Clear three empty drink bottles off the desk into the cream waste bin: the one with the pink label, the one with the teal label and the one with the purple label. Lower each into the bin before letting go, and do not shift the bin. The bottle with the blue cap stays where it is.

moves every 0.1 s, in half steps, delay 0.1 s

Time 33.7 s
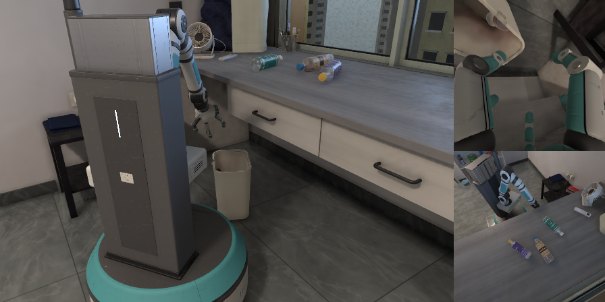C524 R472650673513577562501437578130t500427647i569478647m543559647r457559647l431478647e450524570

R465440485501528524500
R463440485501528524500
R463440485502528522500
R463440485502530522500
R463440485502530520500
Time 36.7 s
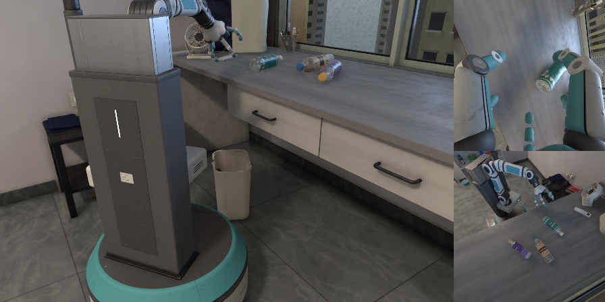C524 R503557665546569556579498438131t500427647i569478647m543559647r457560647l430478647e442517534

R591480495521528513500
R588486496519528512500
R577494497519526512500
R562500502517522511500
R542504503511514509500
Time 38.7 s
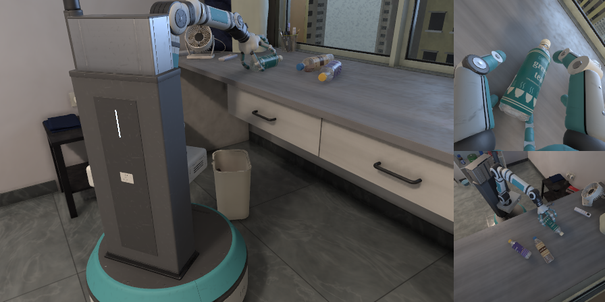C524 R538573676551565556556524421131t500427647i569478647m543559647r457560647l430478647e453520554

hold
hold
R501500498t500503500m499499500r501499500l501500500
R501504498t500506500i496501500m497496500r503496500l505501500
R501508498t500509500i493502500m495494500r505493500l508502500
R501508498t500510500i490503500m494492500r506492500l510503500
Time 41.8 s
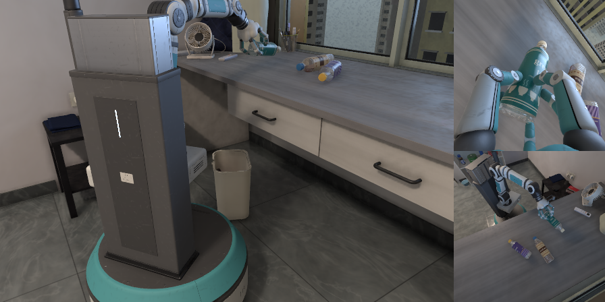C524 R536554674551565556556524421058t500467646i523493645m517523647r472541646l450482646e451519551

R498458495
hold
Ri494501498m490488493r502488498l512510498
hold
hold
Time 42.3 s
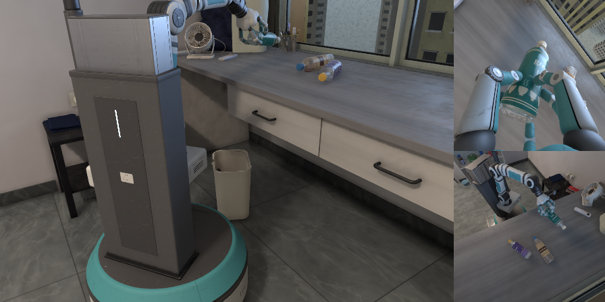C524 R535547673551565556556524421058t500467646i523493645m516523647r472541646l449482646e451519551

Ri495500498r502488498
R481496494498498499500
R448494489493494497500
R419492486489490495500i496499499r501487498l512511498
R405494484487488495500
R399494482485486494500
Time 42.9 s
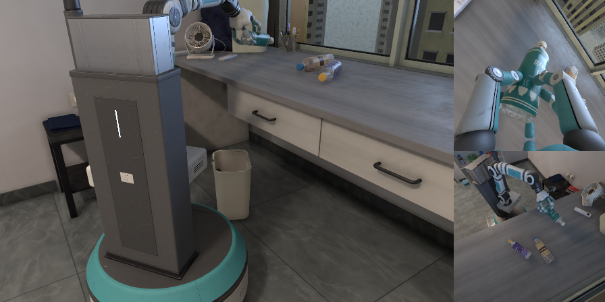C524 R523546671550567555561517423058t500467646i523492645m516523647r471541646l449482646e446518545

R397494481485484494500
R398496479484484496500
R398498479484486496500i497499499m491489494r501486498l511512498
R398498479484486496500
R398498479484484496500
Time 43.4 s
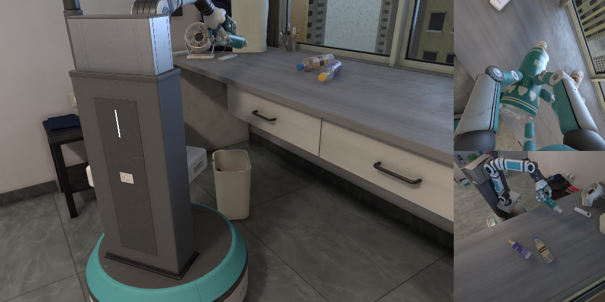C524 R491546665547572551573501432058t500467646i523492645m516523647r471540646l449483646e442517535

R398498479484484498500
R398500479484486498500
R399504477483486499500
R400508474483484499500
R403516473480484500500i498499500m490489494r502485498
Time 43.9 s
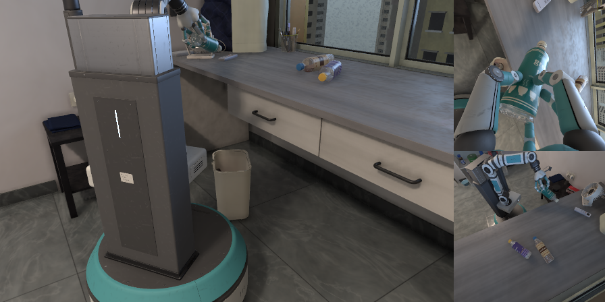C524 R465547659543578546581490442058t500467646i523492645m516523647r471540646l449483646e443518530

R406528470478484500500
R420548469478484500500
R438568472476488501500
R464586478475492498500
R490598487476494496500
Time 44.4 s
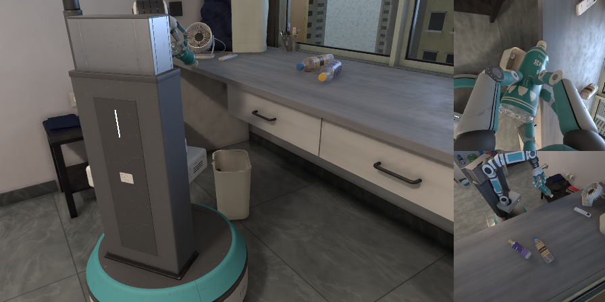C524 R444560651539585534587478457058t500467646i523492646m516523647r471540646l449483646e444517532

R513600495476498494500
R528600501479502493500
R535598504481502494500
R540596504481502494500i499498499m490490494r502486497
R542596504481504494500
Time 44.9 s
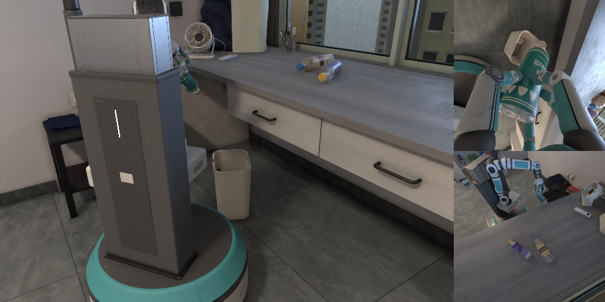C524 R449588650544588517586464463058t500467646i523492646m516523647r471540646l449483646e442518543

R543594507481504494500
R544592508481502494500
R547592507480502496500
R547592507482504497500i499501500
R548592505484504498500
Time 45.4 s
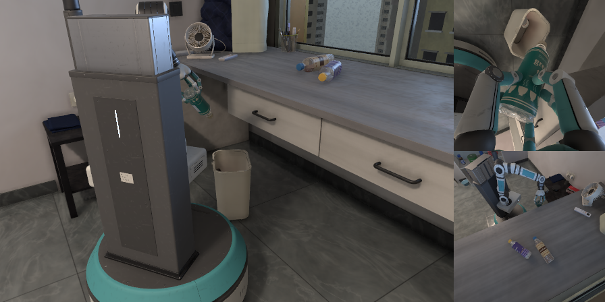C524 R461614652549587498583453469058t500467646i523490645m516523647r471540646l449483646e440521562

R549590503483502499500
R550590504483502499500
R551590502483504499500
R552590500483504499500
R551584497485504500500
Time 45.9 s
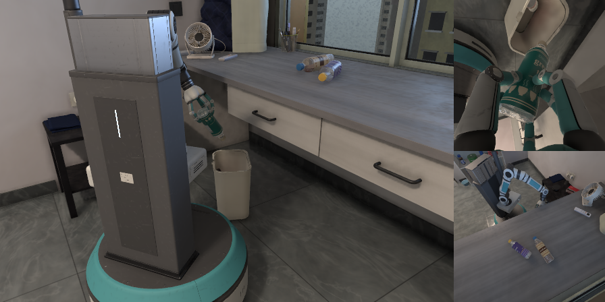C524 R475640653549585481581447474058t500467646i523491645m516523647r471540646l449483646e444530583

R549574492487502501500
R542556492491502501500
R529538493494502500500
R515518495
R505504498
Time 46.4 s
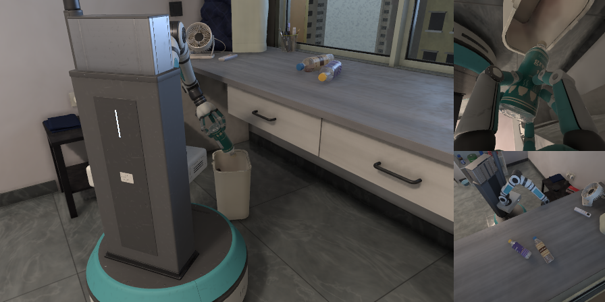C524 R486656651548583471581445478058t500467646i523491645m516523647r471540646l449483646e448538593

R501500498500500500500
hold
hold
R508524501504502502500
R517554501506504502500i499502500m489490494l512511497
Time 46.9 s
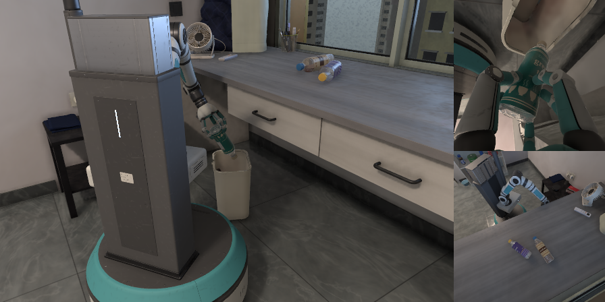C524 R486657652548583471581445477058t500467646i523491645m516523647r471540646l449483646e449539594

R523574501506504500500
R525580502508506501500
R529584503509506504500
R532584502511506505500
R531584504510506506500
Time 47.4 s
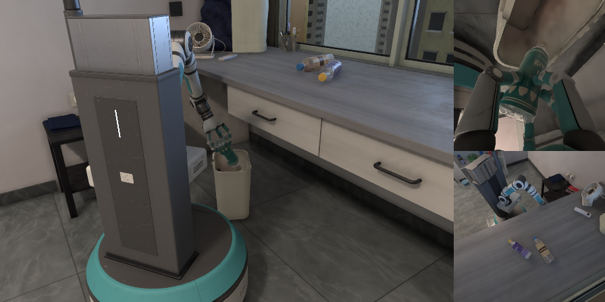C524 R493679653545586474580449470058t500467646i523492646m516524647r471541646l449483646e455549604

R530584506507506505500
R523584507502508505500
R518586510500510506500
R513588510495508507500
R511588509492508508500
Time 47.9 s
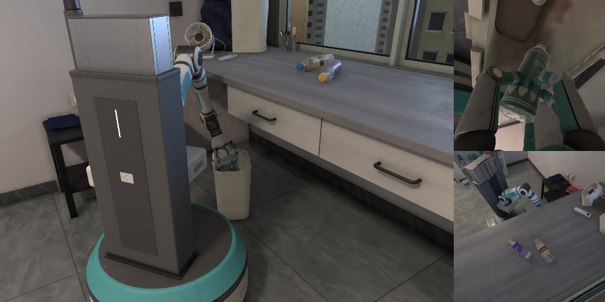C524 R499704655538588472580454462058t500467646i523492646m515524647r471541646l449483646e462568615

R510582506492504508500
R509574504492500508500
R510562502494498508500
R511552500494494508500
R509544499497492507500
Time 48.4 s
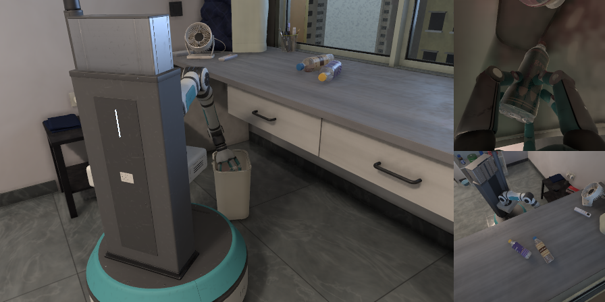C524 R502726656530588464583457465058t500467646i523492646m515524647r471541646l449483646e467588620

R507536499498492506500
R505528498500492506500
R505520498502492505500
R503510497501494503500
hold
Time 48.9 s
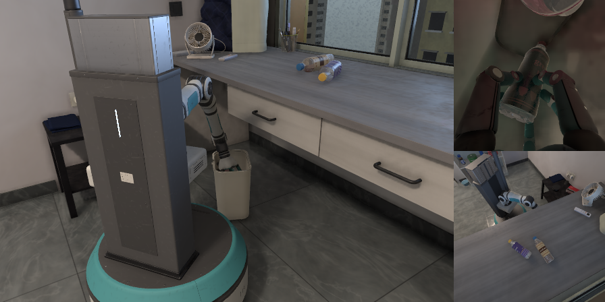C524 R504733656528589465587461471058t500467646i523492646m515524647r471541646l449483646e468594621

hold
hold
Rt500504498m495494497r501493499l506505499
Rt500499500i499500500m500499500r500500501l501500500
Ri501500500m500501500r500501500l499500500
Rm500501500
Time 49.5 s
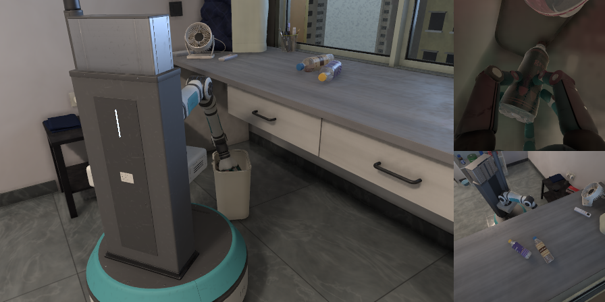C524 R504733656529589465588461472061t500466646i523492646m516525648r470542647l448481646e468594621

Rt500499500i502499500m500501499r499500499l499501500
Ri502499500m500501499r499500500
Rt500495500i506498500m503504499r496503500l495499500
Rt500491500i511497500m506507499r495505500l493499500
Rt500491500i514496501m508508500r497504500l495499500
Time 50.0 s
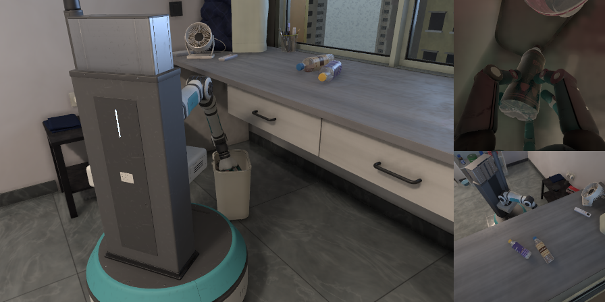C524 R504733656529589465588461472069t500461646i529490646m519528647r467545646l444481646e468594621

Ri514496501m508508500r499501500l499500500
Rr501499500
Rr501498500l502501500
Rr502498500l503501500
Rr502497500l503501500
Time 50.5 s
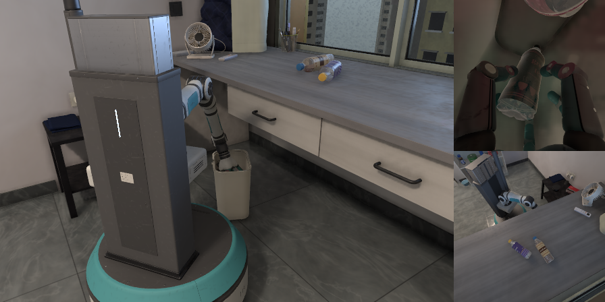C524 R504733656529589465588461472081t500455646i542486647m526536647r467545646l443481646e468594621

Rr502497500l503501500
Rr502497500l503501500
Rl503501500
Rr502497500l503502500
Rl503502500
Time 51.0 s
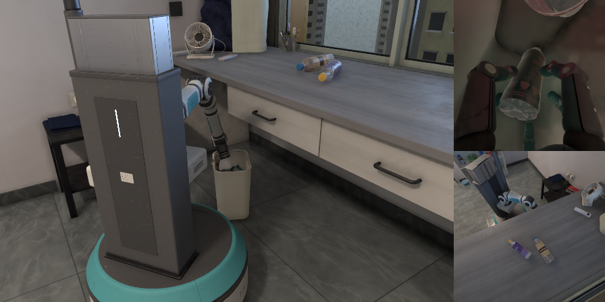C524 R504733656529589465588461472078t500455646i542486647m527536647r470542646l447483646e468594621

Rr502497500l504501500
Rr502497500l504501500
Rr502497500
R498490499501504498500r502497500l503501500
R495474502500508496500l503501500
